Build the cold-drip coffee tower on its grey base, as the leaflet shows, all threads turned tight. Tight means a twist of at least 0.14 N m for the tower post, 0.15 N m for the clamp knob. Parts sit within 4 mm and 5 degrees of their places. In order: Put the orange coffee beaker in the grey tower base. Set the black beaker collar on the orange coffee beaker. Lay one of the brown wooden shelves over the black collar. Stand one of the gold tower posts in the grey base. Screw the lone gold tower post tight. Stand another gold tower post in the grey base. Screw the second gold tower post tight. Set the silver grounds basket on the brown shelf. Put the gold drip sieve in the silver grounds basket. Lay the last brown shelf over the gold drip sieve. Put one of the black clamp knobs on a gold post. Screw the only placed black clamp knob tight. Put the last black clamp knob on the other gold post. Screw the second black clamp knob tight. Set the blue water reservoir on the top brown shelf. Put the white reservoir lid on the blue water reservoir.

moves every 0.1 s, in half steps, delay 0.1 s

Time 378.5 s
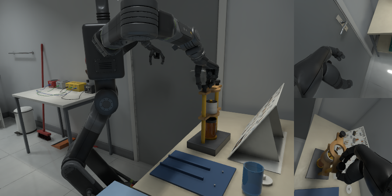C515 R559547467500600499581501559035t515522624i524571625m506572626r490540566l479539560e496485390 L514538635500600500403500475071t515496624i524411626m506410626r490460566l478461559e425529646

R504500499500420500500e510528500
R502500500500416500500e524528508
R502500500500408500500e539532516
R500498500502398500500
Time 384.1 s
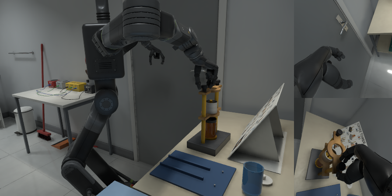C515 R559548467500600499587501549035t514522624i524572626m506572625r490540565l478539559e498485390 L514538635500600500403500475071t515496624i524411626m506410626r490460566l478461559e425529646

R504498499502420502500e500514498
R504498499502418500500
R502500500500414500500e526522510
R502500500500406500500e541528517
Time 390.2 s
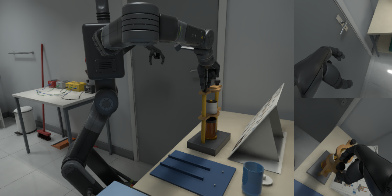C515 R559548467500600500546500589035t515522624i524571625m506572625r490540566l479539559e497489390 L514538635500600500403500475071t515496624i524411626m506410626r490460566l478461559e425529646

R500500502502422502500
R500498502502458500500
hold
hold
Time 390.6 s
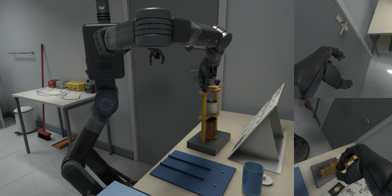C515 R560548467500600501498499600034t515522624i524571625m506572625r490540566l479539559e505491394 L515538635500600500403500475071t515496624i524411626m506410626r490460566l478461559e425530646

hold
hold
Ri500499500
Rt500504500i500495500m500496500
hold
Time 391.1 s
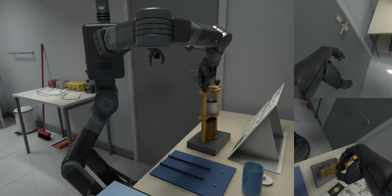C515 R559548467500600500498500600034t515522624i524571625m506572625r490540566l479539559e505491394 L515538635500600500403500475071t515496624i524411626m506410626r490460566l478461559e425530646

R500500500500502500500t500504500i500495500m500496500
Rt500504500i500495500m500496500
R500498500500506500500i500495500m500496500
R500498500500524500500t500499500i500497500m500496500
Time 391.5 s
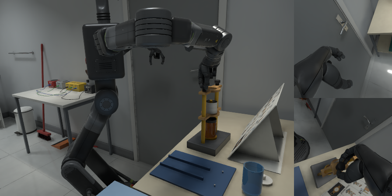C515 R559548467500600500499500600025t515526624i524565625m506566625r490540566l479539559e505491394 L515538635500600500403500475071t515496624i524411626m506410626r490460566l478461559e425530646

R500500498500546500500i500500499m500496501
R500500498500568500500i500501500m500496501
R502498498500582500500t501504499i499497499m500499499
R502498498500588500500t501510498i499494499m500497497r500500498l500500499
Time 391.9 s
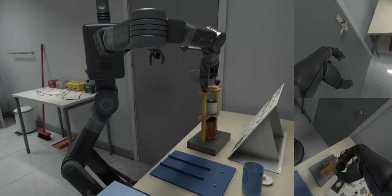C515 R559548467500600500524500597024t514525624i524565625m506563626r490540566l479539559e500492391 L515538635500600500403500475071t515496624i524411626m506410626r490460566l478461559e425530646

R500498498500588500500t502515497i499491498m500494497r500500497l501500497
R500500500500588500500t502515496i499491498m500492497
R500500500500588500500i498490497r500500497l501500497
R502498502500592500500t502514496r499500497
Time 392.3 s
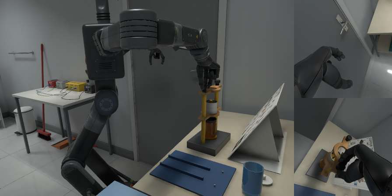C515 R559548467500600499573501569020t514528624i524563626m506563625r491540564l479539557e495492388 L514538635500600500403500475071t515496624i524411626m506410626r490460566l478461559e425530646

R502498500500596500500l500500498
R502498500500604500500r500500497l500500498
R502498502500614500500
R502498502500618500500t503515496r500501497l500501498
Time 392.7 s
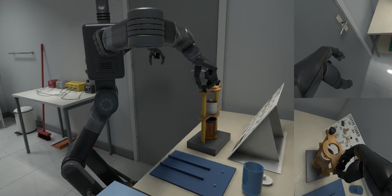C515 R559548467499600500599501514020t514528624i524563626m506563625r490540560l479539554e502491392 L514538635500600500403500475071t515496624i524411626m506410626r490460566l478461559e425530646

R502498502498620500500e605478584
R500498502498620500500
R500498502498622500500r500501498l500501499e587468597
R500500502498622502500e571446598
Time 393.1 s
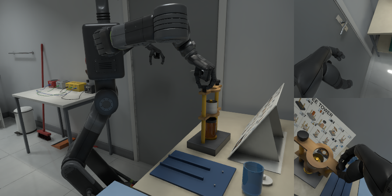C515 R559548467500600501580501441020t514528624i524563625m506563625r490541558l479540552e520488406 L515538635500600500403500475071t515496624i524411626m506410626r490460566l478461559e425529646

R502498502498614502500e552424593
R502498502498578502500t504515496r499501499l500501499
R502498502498536500500e513474532
hold
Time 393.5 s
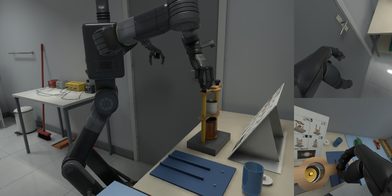C515 R559548467501600500523500403020t513528624i524563625m506563625r490542556l478541551e530478421 L515538635500600500403500475071t515496624i524411626m506410626r490460566l478461559e425529646

hold
R502498502500500502500
Rt503508499i499495499m500497499
R502498502500496502500t499500500i500499500m500499500
R502498502500488502500t500499500i500501500m500501500
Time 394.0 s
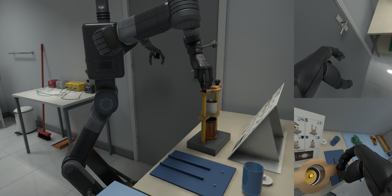C515 R559548467501600500519500402020t513528624i524563626m506563625r489542556l478542551e530477423 L514538635500600500403500475071t515496624i524411626m506410626r490460566l478461559e425529646

R502500500500476502500t500498500i500501500m500501500
R500500500500450502500t501498500i500502500m500502500
R500500500500418502500t501497500i500503500m500502500e466494453
R500500498500392500500t501495500i500507500m500507499r500500503l500499503
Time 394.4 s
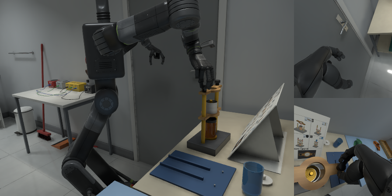C515 R559548467500600500534500406025t513526624i524565626m506566626r489542556l478542551e529476421 L515538635500600500403500475071t515496624i524411626m506410626r490460566l478461559e425529646

R499498496500382500500t501497500m500507499r500499504e429506412
R497498496500380500500t501499500m500504499r501497504l501498506
R498498498500380500500t501500500r500499505l501499503
R500500498500384500500m500499500r500500504l500500503e403536415
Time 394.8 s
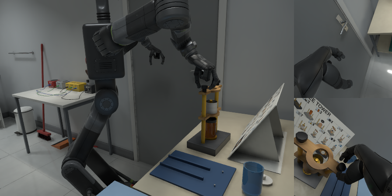C515 R559548468500600500589500454035t514522624i524572626m506573625r490541560l478540555e517477406 L515538635500600500403500475071t515496624i524411626m506410626r490460566l478461559e425529646

R502500498502390500500r500500504l500500502
R502500498502396500500r500500502
R502500498502406500500r500500502l501500501
R502500498502410502500l501500501
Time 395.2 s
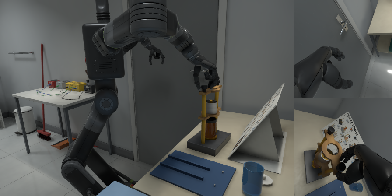C515 R559548467500600499597501525035t515522624i524572626m506572625r490540565l478540558e501484392 L514538635500600500403500475071t515496624i524411626m506410626r490460566l478461559e425529646

R502500498502414502500
R504498499502416500500l500499501
R504498499502418500500e508520501
R502498500500414500500
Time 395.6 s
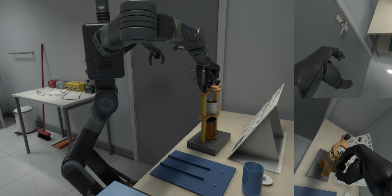C515 R559548467500600500568501573035t515522624i524572626m506572625r490540566l479539559e496487389 L514538635500600500403500475071t515496624i524411626m506410626r490460566l478461559e425529646

R500500498500408500500e537524516
R502498500502410500500
R500500502502440500500
R500498502502472500500
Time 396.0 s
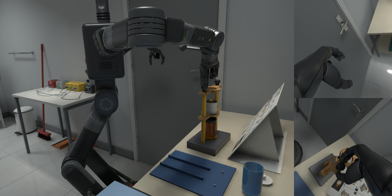C515 R559548467500600500517500599035t515522624i524572626m506572625r490540566l478539560e502491392 L514538635500600500403500475071t515496624i524411626m506410626r490460566l478461559e425529646

R500500500500494500500
hold
Ri500497499
Rt500505500i500493499m500496500
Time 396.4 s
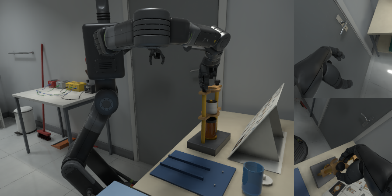C515 R559548467500600500505500600035t515522624i524572626m506572625r490540566l478539560e504491393 L515538635500600500403500475071t515496624i524411626m506410626r490460566l478461559e425529646

Ri500494500
Ri500496500m500496500
Rt500504500i500495500m500496500
R500498500500502500500t500499500i500495500m500496500
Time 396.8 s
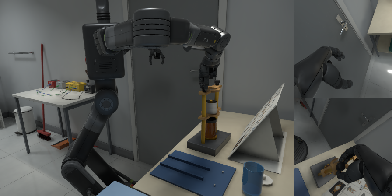C515 R559548467500600500505500600026t515526624i524565625m506568625r490540566l478539560e504491393 L515538635500600500403500475071t515496624i524411626m506410626r490460566l478461559e425529646

Ri499500500m500496500
R500500498500516500500i499501500m500496501
R500500498500536500500m500496500
R500500498500560500500t501502500i500498500m501500500
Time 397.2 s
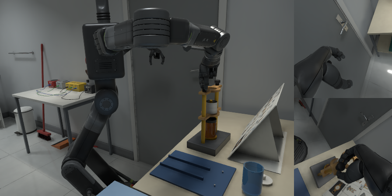C515 R559548467500600500509500600024t514525624i523565626m506563625r490540566l478539560e503491393 L515538635500600500403500475071t515496624i524411626m506410626r490460566l478461559e425529646

R500498498500576500500t501507499i500495499m500498498r500500499l501500499
R500498498500584500500t501513497i499493498m500495497r500500497l501500497
R500498500500588500500t502516496i499491497m499492497
R500498500500588500500t502514496r500500497l501500497
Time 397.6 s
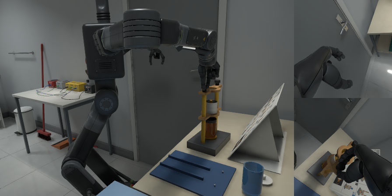C515 R559548467500600500551500586021t514528624i524564626m506564625r490540565l479539558e497492389 L515538635500600500403500475071t515496624i524411626m506410626r490460566l478461559e425529646

R500498500500588500500t503514496i499491497m500491497r500500497l501501497
R502498500500592500500m500492497
R502498502500596500500r500500497l500500498
R500498502500604498500l500500498
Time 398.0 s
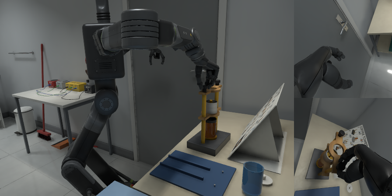C515 R559548467499600500590501544020t514528624i524563625m506563625r490540561l479540555e497492389 L515538635500600500403500475071t515496624i524411626m506410626r490460566l478461559e425529646

R500498502500614498500t502515496r500501497l500500498e591478558
R500498502500620500500
R502498502498620500500
R502498502498620502500t503515496r500501499l500501499e596484590
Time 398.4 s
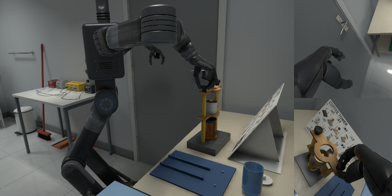C515 R559548467500600501596500473020t514528624i524563625m506563625r490541558l479540552e511489398 L515538635500600500403500475071t515496624i524411626m506410626r490460566l478461559e425529646

R500498502498620502500e585468597
R500498502498620502500e569442600
R500498502498618502500t504515496r499501499l500501499e550422595
R502496502498590500500e531432574
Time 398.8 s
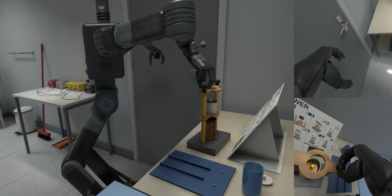C515 R559548467500600501550501413020t514528624i524563625m506563625r490542557l479541551e527483415 L515538635500600500403500475071t515496624i524411626m506410626r490460566l478461559e425529646

R502496502498548500500
hold
hold
hold
